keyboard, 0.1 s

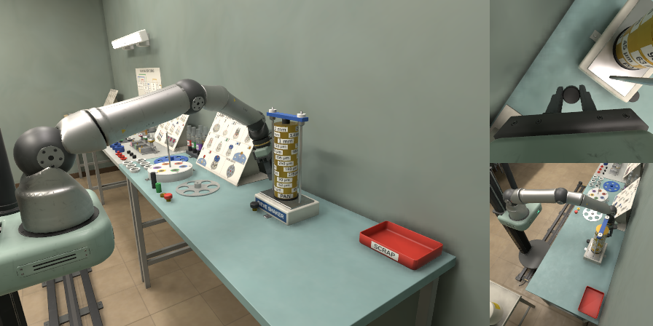R 93 417 1192, 27 96 -7, -27 0 -96, 30. Base. Camera 500, -1 29 96, 100 3 0

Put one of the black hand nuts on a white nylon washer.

> a8 r12 s2 q4 x30
